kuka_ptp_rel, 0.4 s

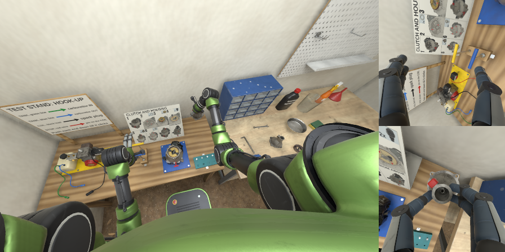R joints 3 23 83 33 -101 58, 671 -191 1090, 44 -3 -90, 43 -87 24, 27, tips 0 -23 145, 12 22 146, -12 20 146. L joints 4 -18 136 0 -108 0, 447 247 1147, 76 5 -64, -64 -4 -76, 126, tips 0 75 145, 12 -74 147, -12 -74 147. Torso joints 842. Base. Head -12 58. Camera 101 -14 1833, 52 -11 -85, -21 -98 0

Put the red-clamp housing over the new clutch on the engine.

R: PTP_REL {A1 -1.09, A2 -2.06, A3 6.36, A4 -4.88, A5 -2.98, A6 -10.09}
R: GRIP(11.9)
